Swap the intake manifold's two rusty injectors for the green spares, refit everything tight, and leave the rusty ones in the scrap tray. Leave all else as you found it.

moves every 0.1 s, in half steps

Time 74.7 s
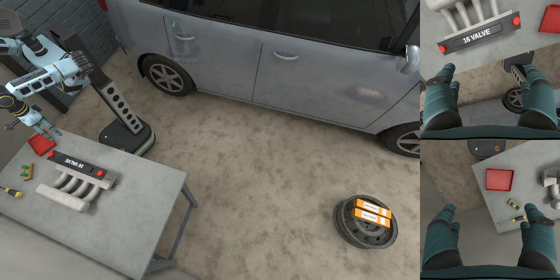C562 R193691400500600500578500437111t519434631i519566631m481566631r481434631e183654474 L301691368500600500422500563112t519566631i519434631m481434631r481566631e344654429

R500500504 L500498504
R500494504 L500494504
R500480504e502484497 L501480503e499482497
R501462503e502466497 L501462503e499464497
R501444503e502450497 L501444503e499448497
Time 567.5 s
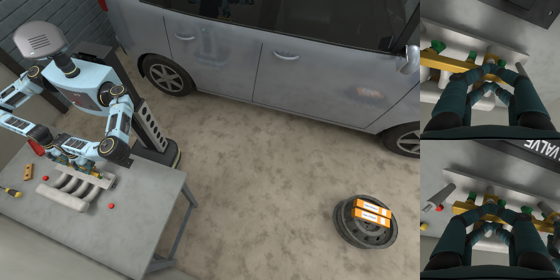C562 R286750354498598479600500494000t518495630i519506630m481505630r481495630e219694399 L322750341498598479600501495000t518506630i519495630m481495630r481505630e394678333

hold
R500500500i500476487m500476486 L500500500i500524486m500523486
R502490501500492500500t500511495i500483492m500483491r500517491 L502492501498492499500t500489495i500517491m500517491r500483491
R506488501500450500500t500500499i500496498m500496497r500503497 L508490503498450499500t500499499i500504497m500503497r500497497
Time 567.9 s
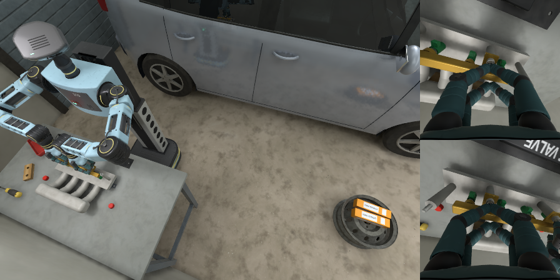C562 R286750354499598480600500497000t519495630i519506630m481505630r481495631e219694400 L322750341499598480600500498000t518506630i519495631m481495630r481505630e394678333

R514490504498404499500t500493500i500506500m500506500r500494500 L514490504500404500500t500506501i500494501m500494501r500506501
R518494509498368499500t500493501i500507501m500507501r500493501 L518494509500368500500t500507501i500493501m500493501r500507501
R520498513498354499500m500506501r500494501 L520498513500354500500e475510498
R517498515500350500500 L518500516500350500500
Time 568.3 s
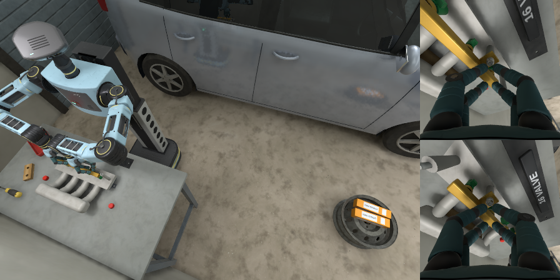C562 R289749355513598484577500564007t518488631i519512631m481512631r481488631e217692402 L325749342513598485576500565008t518512631i519488631m481489631r481512631e391679333

R515500517500348500500 L515500517500348500500
R512500519500348500500 L511500521500348500500
R508500521498346499500e505492489 L507500523500346500500
R502500523498346499500e513492480 L501500524498348499500
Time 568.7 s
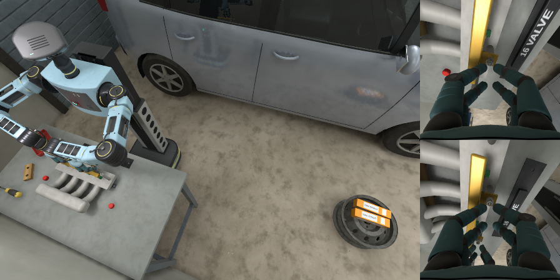C562 R291749358520598500499500600008t518488631i519513631m481513631r481487631e217691402 L327749345520598501498500600009t518513631i519488632m481488631r481512631e390682332

R497500524500346500500t500505500i500495500m500495500r500505500e516492475 L497500524500348500500t500495500i500506500m500505500r500494500
R493498522500348500500 L492500521500348500500
R490498520501348498500t500505500i500494500m500495500r500505500 L489500517500346500500t500495500i500506500m500505500r500494500e527510503
R486498515501348498500t500505500i500494500m500495500r500505500 L486500515500346500500t500495500i500505500m500505500r500495500e531504503
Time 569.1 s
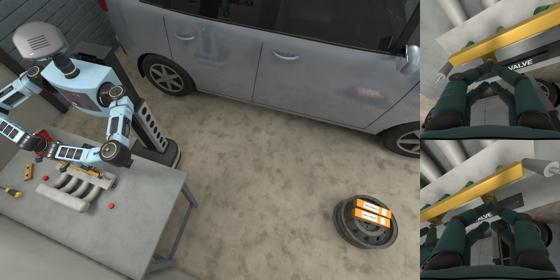C562 R289749362513598516422500562000t518493631i519508631m481508631r481492631e219690398 L325749349512598516421500561000t518508631i519493632m481492631r481507632e393685333

R481500512500346500500t500503499i500496498m500496498r500504498 L483500513500348500500t500495498i500508497m500507497r500493497
R479500508500346500500t500508496i500487494m500488494r500512494 L481498507502348501500t500489495i500517492m500516492r500484492
R479500503500348500500t500504498i500493497m500494498r500506498 L480498502502348501500t500494497i500509495m500509496r500491496
R481500497500348500500i500494498e519484477 L481500497502348501500t500496499i500507497m500506498r500494498
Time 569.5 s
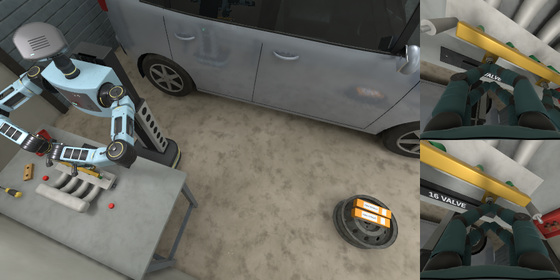C562 R285749363496598520402500479000t518494631i519506631m481506631r481494631e223689393 L321749350495598520402500478000t518506631i519494632m481494631r481506631e399685334

R481500493500348500500e517482480 L480500494502348501500t500497499i500506497m500505498
R483500489500346500500e511478486 L483500489500348500500
R487498487500346500500i500495498m500495498 L485500486500346500500i500506497r500494497
R491498485500348500500 L489498484500346500500t500497498r500495497
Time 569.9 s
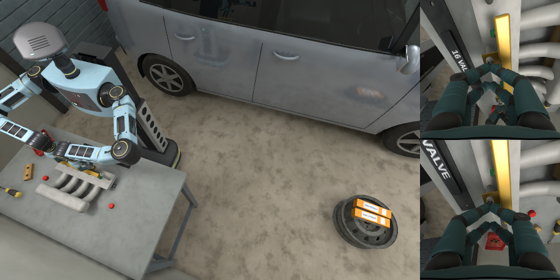C562 R282749360482598509455500411000t518494631i519506631m481506631r481494631e225686391 L318749347482598509455500410000t518506631i519494631m481493631r481506631e403685335

R495498482499348502500t500503499 L495498482502346501500
R498500480499348502500 L500498481502348501500i500505497e498496499
R503500481500348500500 L504500482501348503500t500497499m500505498
R509500482500348500500r500505497 L508500484499348502500t500498499
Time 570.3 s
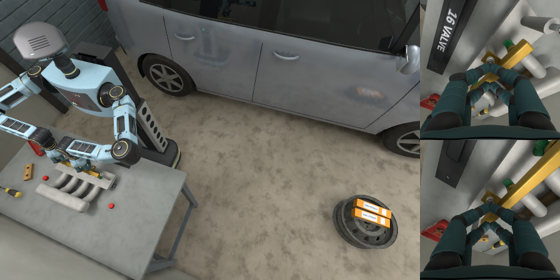C562 R282749356481598492541500409000t518494631i519506631m481506631r481494631e224683392 L318749343481598492541500409000t518506631i519494631m481494631r481506631e403685335

R511498486500356500500m500496497 L510500485500354500500i500505498m500504498r500495498
R508498491499396502500m500496498r500504498 L508498491500396500500
R505498496t500502499m500496498r500504498 L505498496500442500500
R503500499500478500500i500496497 L503498499
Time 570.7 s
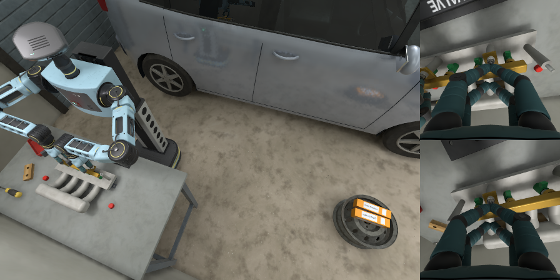C562 R283749354488598483583500444000t518494631i519506631m481506631r481494631e222681394 L319749341489598483583500445000t518507631i519494631m481493631r481506631e400687334

Rt500502498
Ri500496498 Lr500496498
Rm500496498 Lm500504498
hold
R501504503 L501506503
R502514501 L501516503t500498499i500504498
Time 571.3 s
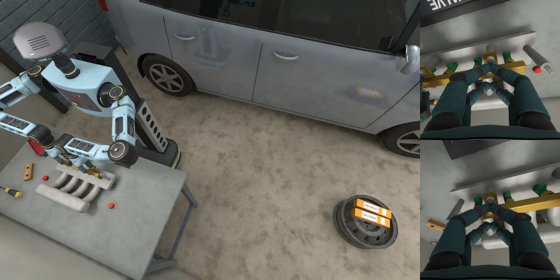C562 R283749354489598483584500445000t518494630i519506631m481506631r481494631e221681395 L319749341489598483584500446000t518507631i519494631m481493631r481506631e400687334

R500520504500528500500 L497520505500526500500
R494514510500574500500 L492514509500574500500e511492502
R489510517500618500500t500505498i500493497m500492496r500508496 L491510514500618500500t500496498i500507497m500508496r500492496
R490510520500642500500t500511495i500484492m500483491r500517491 L491510518500642500500t500490495i500516491m500517490r500482490
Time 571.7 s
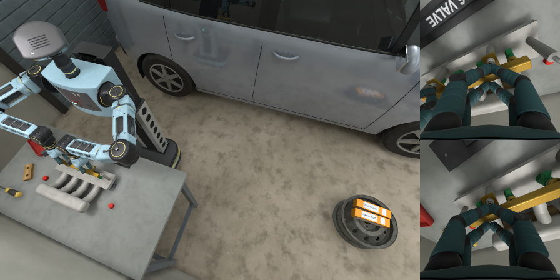C562 R283750355484598487561499421000t518494630i519505630m481506630r481494631e223683393 L318750343484598487562500422000t518506630i519495630m481494631r481506631e401686334

R492510521502650501500t500516492i500477486m500476485r500524485 L494510520500650500500t500484492i500523486m500524485r500475485
R497510524502654501500 L498510522499652502500i500524486
R501510524501654503500m500477486e511520490 L502510523499654502500m500524486
R506510525501654503500 L506510520499654502500
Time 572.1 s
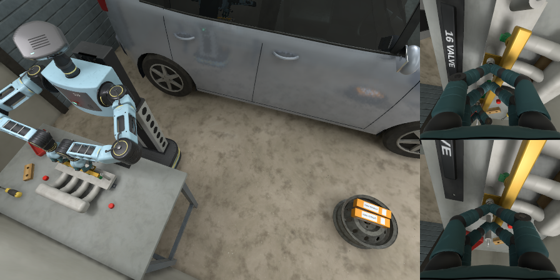C562 R282750359481598504479500402000t518494630i519505630m481505630r481495630e225687391 L318750346481598504480500402000t518506630i519496630m481495630r481505630e403685335

R509510522502654501500t501517492i500476486m500476486r500524486 L512510519502654501500e483498497
R514510518502654501500 L514510516502654501500t501483492i500525486r500475485
R517510515503654502500 L518510513502656501500
R520510510504654500500 L520510510502656501500
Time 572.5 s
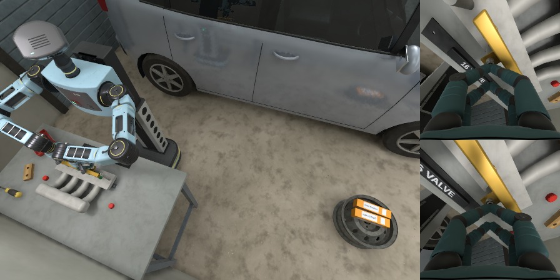C562 R284750362491598517411500454000t518495630i519506630m481505630r481495630e224689392 L320750349491598517412500453000t518506630i519495630m481495630r481505630e400685334

R520510506503654499500 L521510504503654499500
R521510501503654499500 L522510499503654499500
R521510497503654499500 L519510496503654499500
R519510493503654499500e480510528 L520510491503656499500e464494497
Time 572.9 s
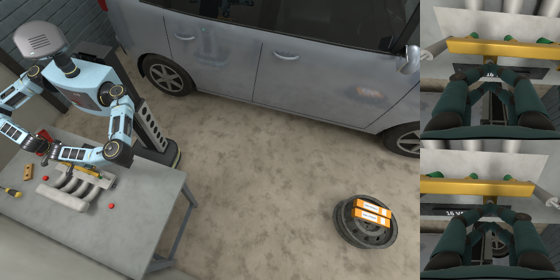C562 R288750362508598517408500540000t519495630i519506630m481505630r481495630e221692396 L324750350508598518408501539000t519506630i519495630m481495630r481505630e395685333

R516510489504654498500 L516510486503656499500e469490497
R512510484502654497500 L512510484502654497500e469486497
R508510484502654497500 L509510482502654497500
R504510482502654497500 L503510481502654497500
